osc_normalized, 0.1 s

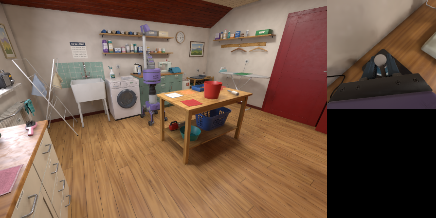R 834 -292 262, 60 -44 -67, -59 -80 0, 30. Base. Camera -2442 1222 553, 79 -48 -38, -52 -85 -1

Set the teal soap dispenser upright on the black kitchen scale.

[0.000, 0.000, -0.018, 0.000, 0.000, 0.000, 0.68, 0.000, 0.000, 0.000]
